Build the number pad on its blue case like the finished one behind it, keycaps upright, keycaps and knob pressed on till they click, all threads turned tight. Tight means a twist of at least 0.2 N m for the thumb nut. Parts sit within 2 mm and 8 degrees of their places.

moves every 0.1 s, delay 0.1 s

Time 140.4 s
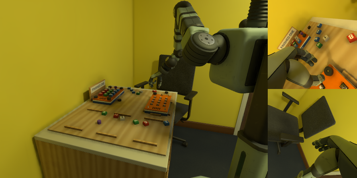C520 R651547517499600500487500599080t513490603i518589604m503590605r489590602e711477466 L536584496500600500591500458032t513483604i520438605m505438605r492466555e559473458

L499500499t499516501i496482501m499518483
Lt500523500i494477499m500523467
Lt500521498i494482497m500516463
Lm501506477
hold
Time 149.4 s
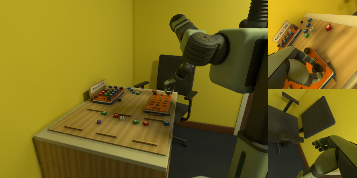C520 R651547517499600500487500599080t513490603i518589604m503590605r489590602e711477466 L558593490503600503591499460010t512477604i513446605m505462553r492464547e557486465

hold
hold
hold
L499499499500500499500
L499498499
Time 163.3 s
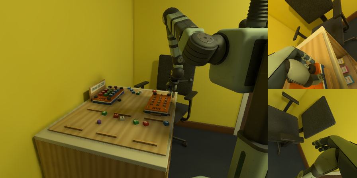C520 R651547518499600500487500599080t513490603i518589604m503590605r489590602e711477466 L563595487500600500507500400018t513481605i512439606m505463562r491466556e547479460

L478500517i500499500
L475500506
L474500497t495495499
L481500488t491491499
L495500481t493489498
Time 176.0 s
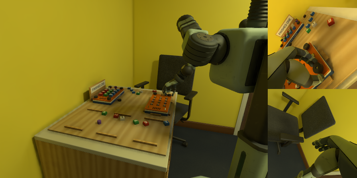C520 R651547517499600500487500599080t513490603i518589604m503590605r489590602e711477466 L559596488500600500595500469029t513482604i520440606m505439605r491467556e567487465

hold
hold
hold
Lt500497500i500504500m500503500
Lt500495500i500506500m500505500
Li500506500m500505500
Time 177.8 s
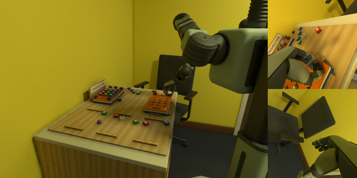C520 R651547517500600500487500599080t513490603i518589604m503590605r489590602e711478466 L558595489500600500575500434016t517475604i519444606m504448604r491466551e561485464

L501499501501527500500t497470486i497520492m500511495r500499498e476495497
L502499501501523500500m500510495r500499498
L502499501501516500500t495471486
L502499500500511500500
L502498501500510500500t492471486r500499499
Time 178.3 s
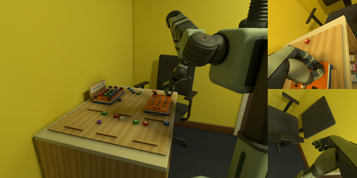C520 R651547517500600500487500599080t513490603i518589604m503590605r489590602e711477466 L558595489500600500541501409014t520474604i518444606m504450604r491465548e551482463

L503498501500510500500
L500499499500498500500
Lt490471486m501508496
hold
hold
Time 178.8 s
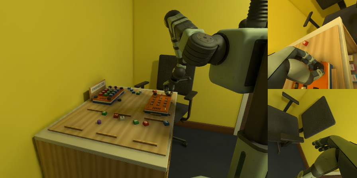C520 R651547517500600500487500599080t513490603i518589604m503590605r489590602e711477466 L558595488499600500537500407015t519474604i518444606m504449604r491464547e550482462

hold
Lt496478491i499516495m500507497
Lt497492498i500506499m500502499
Lt500501500i500499500m500499500
hold
Lt499500500i500499500m500499500
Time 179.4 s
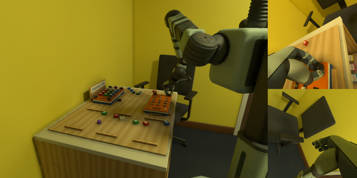C520 R651547517499600500487500599080t513490603i518589604m503590605r489590602e711477466 L558595489499600500537500407017t518476604i518443606m504449604r491464547e550482462

L500499499t499500500m500498500
L500497499t499502500i500497500m500496500
L500495499t497506499i500495499m500492500r500501502
L500492498t495506500i501496500m501492501r500502505
L500490498t496503500i502499500m501495501r500502506
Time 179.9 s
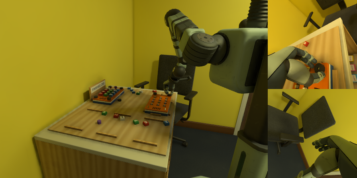C520 R651547517499600500487500599080t513490603i518589604m503590605r489590602e711477466 L558594489499600500537500407027t517480604i518439605m504442604r491464548e550481462

L500488499i502501500m501499501r500501505
L500489499r500500504
L499493498i500501500
L499497498
Lt499500501
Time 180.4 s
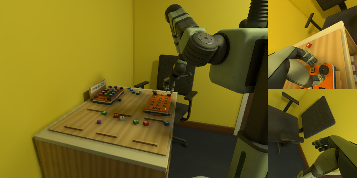C520 R651547517499600500487500599080t513490603i518589604m503590605r489590602e711477466 L558589488499600500537500407030t514482604i520439606m505440606r491466555e549476459

hold
L498500502t499501500i500499500m500498500
L492499516500498500500
L484499531500494500500
L478500545500489499500
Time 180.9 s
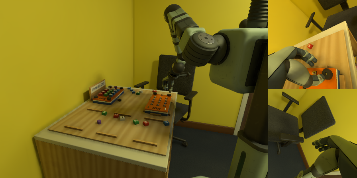C520 R651547517499600500487500599080t513490603i518589604m503590605r489590602e711477466 L556589493499600500539500408032t513483604i520438606m505438606r491466555e548476459

L474500553500486499500
L473500555501486499500
L474500554501486500500
L477506545501489500500
L483511532501493500500
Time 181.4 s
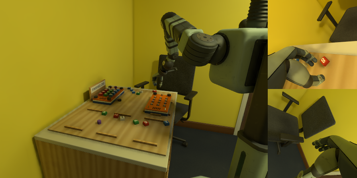C520 R651547518500600500487500599080t513490603i518589604m503590605r489590602e711477466 L542590522500600500561500421033t513483604i520438606m505438606r491466555e545484462

L491508517
hold
hold
hold
L500507499500500500500
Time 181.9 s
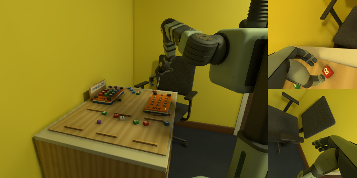C520 R651547517499600500487500599080t513490603i518589604m503590605r489590602e711477466 L539593528500600500564500423033t513483604i520438606m505438606r491466555e546491465

L500515500500501500500
L500517499
L500514499500501500500
L500513498500502500500
L500511499
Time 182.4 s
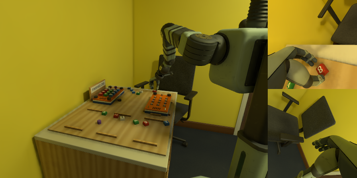C520 R651547518499600500487500599080t513490603i518589604m503590605r489590602e711477466 L539601528500600500563500422033t513483604i520438606m505438606r491466555e546496467

L499506499
hold
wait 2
Lt500496500i500504500m500504500
L500499499500499500500t500495500i500506500m500506500
Lt500495500i500506500m500506500
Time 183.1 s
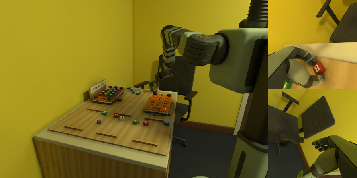C520 R651547517499600500487500599080t513490603i518589604m503590605r489590602e711477466 L539603528500600500562500421031t513483604i520439606m505439606r491466555e546499467

L500500499500500500500t500496500i500506500m500506500
Lt500496500i500506500m500506500
Lt500501500m500504500
Lt501493498i500504498m500503498
Lt501484496i499506498m500505497r500500498
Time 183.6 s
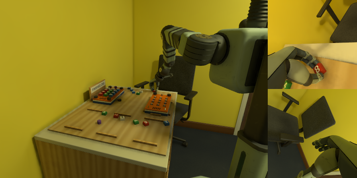C520 R651547517499600500487500599080t513490603i518589604m503590605r489590602e711477466 L539603529500600500562500422020t513479605i520447606m505446606r491466555e547499467

Lt502478493i499508497m499507496
L499497498r500500498
L499484497i498510496m499510496r500500498
L499470494500503500500r500500498
L496465480500518501500i498511497r500500498
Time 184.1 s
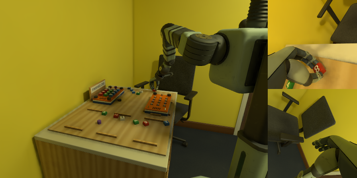C520 R651547518500600500487500599080t513490603i518589604m503590605r489590602e711477466 L539599528500600500562500421017t513476604i520447605m505447605r491466552e546497467

L494471465500534501500e462458473
L492482459500542500500r500500498
L492492460500545499500
L492497462500546500500
L493498464500546500500r500499498
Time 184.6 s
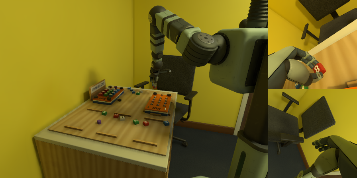C520 R651547517500600500487500599080t513490603i518589604m503590605r489590602e711477466 L536588510500600499500499400017t513476604i519447606m505447605r491466549e529479453

L494497466500547500500
L494497466500547500500
L494498466500547500500
L494499465500547500500i499511496r500499499
L493499465500546501500e498505501
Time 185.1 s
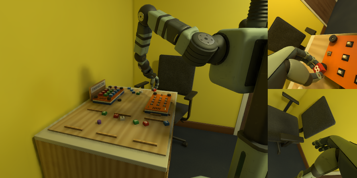C520 R651547517500600500487500599080t513490603i518589604m503590605r489590602e711477466 L534587492500600500423500436017t513476604i519447606m505447605r491465548e516479444

L493498464500546501500e503503505
L494498460499546501500e510500509
L494499458499543501500e516499513
L494505463499535500500
L495510470499526500500
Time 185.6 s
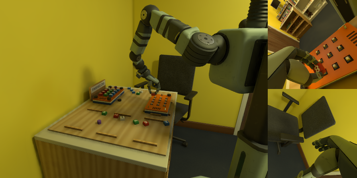C520 R651547517500600500487500599080t513490603i518589604m503590605r489590602e711478466 L530586471500600500401500513017t513477604i520447606m505447605r491464547e519479446

L497508482499514500500
L499503493500504500500
L500500498
hold
hold
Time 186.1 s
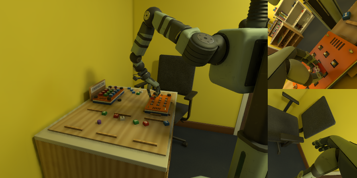C520 R651547517500600500487500599080t513490603i518589604m503590605r489590602e711477466 L529589465500600499405500530017t513477604i520447606m505447605r491464547e523480450

L501502501498500501500
L502504502497500502500
L502504503497500503500
L502504503497501503500
L502504502496501502500
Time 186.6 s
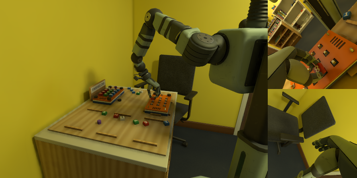C520 R651547517500600500487500599080t513490603i518589604m503590605r489590602e711478466 L530591466497600495405498530017t513477604i520447606m505447605r491464547e524481452

L501504501t501480493m500509497
L500503500
L500503498
L500503499
L500504499
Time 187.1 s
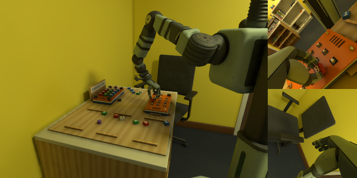C520 R651547517500600500487500599080t513490603i518589604m503590605r489590602e711478466 L530593467495600492405498531017t512476604i520447606m505446606r491464547e525484454

L501505499
hold
L500499499
hold
hold
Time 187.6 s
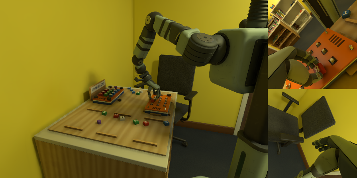C520 R651547517500600500487500599080t513490603i518589604m503590605r489590602e711478466 L530594467495600492405498531017t511477604i520448605m505447606r491464547e525485454

hold
Lt503480493
hold
L500501499t504477492i498511496m500511495
L500505499t505471488i498515494m500514493
L500510499t505470487
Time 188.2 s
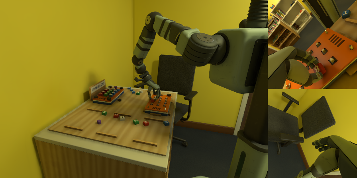C520 R651547517500600500487500599080t513490603i518589604m503590605r489590602e711478466 L530594467495600492405498531017t512477604i519448605m505447605r491464547e525485454

L500512499
L499513499t503470487m498514494
L499513499
hold
L498507499
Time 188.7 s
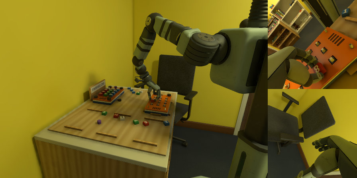C520 R652547517499600500487500599080t513490603i518589604m503590605r489590602e711477466 L530595467495600493405498531017t513478604i520449605m507448604r491464547e525486455

L498502499
L499502498
L499502498
hold
hold
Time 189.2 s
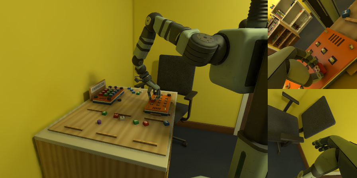C520 R651547518500600500487500599080t513490603i518589604m503590605r489590602e711478466 L530595467495600492405498531016t513477604i520449605m506448604r491464547e525485455

L500501499t503475491i498512496m498511495
L500500499500499500500t501490498i499504499m499504499
Lt500501500i500499500m501500500
L500500499500500500500m501499500
Li500499500
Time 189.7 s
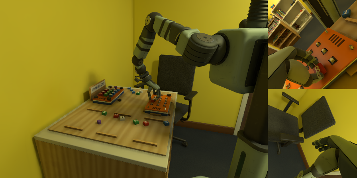C520 R651547517500600500487500599080t513490603i518589604m503590605r489590602e711478466 L530594467496600492405498530019t513479604i520448605m506447605r491464547e525485454

L500499499t500500499m500499500
L500497499t500502500i500498500m500497500
L500495499t500504500i500494500m500494500r500501502
L500492499t500503500m499495500r500502505
L501489499t500501500r500502506
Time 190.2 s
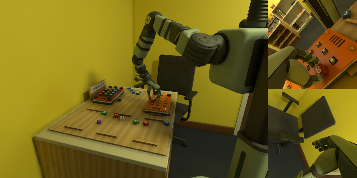C520 R651547517500600500487500599080t513490603i518589604m503590605r489590602e711477466 L530593467496600492405498530027t513482604i520443605m507442605r491464548e525484454

L501485499t500499500i500498500r500501505
L498484497r500500504
L487490490500498500500
L474498482501495500500
L462503475501492500500
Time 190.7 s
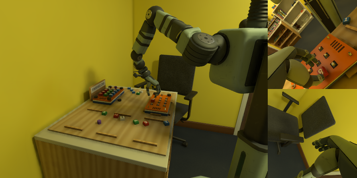C520 R651547517499600500487500599080t513490603i518589604m503590605r489590602e711477466 L527587464496600492404498528029t513482604i520440605m506440605r491466555e525479451

L455505471501489499500
L452505468502486499500
L452505467502484500500
L452504467502484500500
L453504467502483500500
